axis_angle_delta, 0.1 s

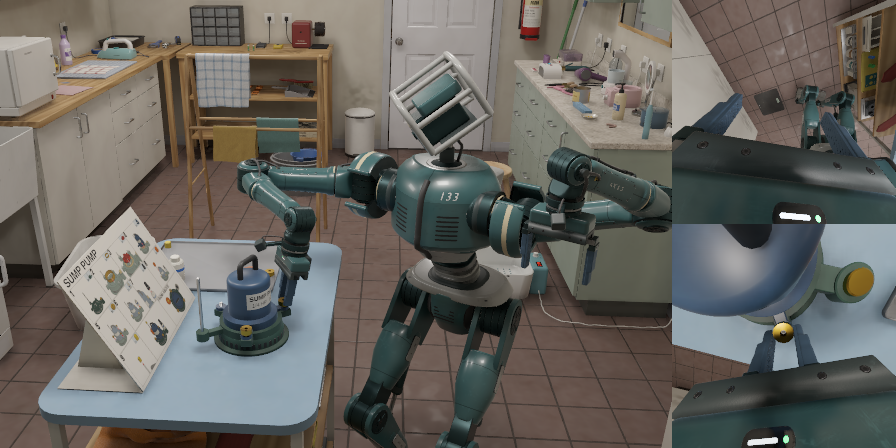R 400 -230 81, 17 -11 -98, -49 -87 1, 27. L 331 402 319, 0 0 -100, 0 -100 0, 110. Base. Camera 1560 783 924, -74 -55 -39, -59 80 0

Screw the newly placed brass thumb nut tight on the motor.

right position: 0.0 0.0 0.0; rotation: 0.05 -0.01 -1.00 3.4; gripper: 1.6
left position: 0.0 0.0 0.0
base: 0.0 0.0 0.0
